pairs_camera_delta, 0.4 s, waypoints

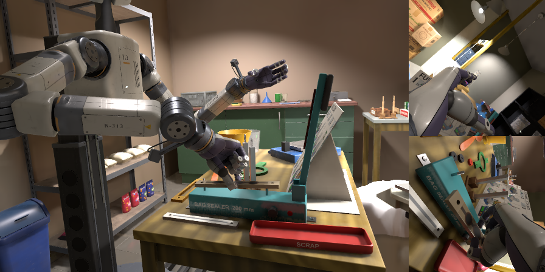R 83 115 657, 59 80 -5, 30 -17 94, 11, tips 18 28 107, 18 64 108, 7 45 62, -10 43 56, -22 41 51. L 216 -233 988, -7 4 -100, -96 27 8, 96, tips 15 12 123, 21 -106 124, 4 -106 125, -13 -107 122, -28 -104 102. Base. Camera 317, -6 -99 -16

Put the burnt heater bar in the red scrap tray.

R: position x=+71 y=+27 z=-55 rotation rx=+0.3 ry=-1.4 rz=+0.7 grip=-11 thumb thumb_x=+0 thumb_y=+9 thumb_z=-5 index index_x=+2 index_y=-12 index_z=-6 middle middle_x=+0 middle_y=+0 middle_z=+0 ring ring_x=+0 ring_y=+1 ring_z=+0 little little_x=+0 little_y=+0 little_z=+0 | L: position x=+0 y=+0 z=+0 | base forward=+0 left=+0 turn_left=+0.0
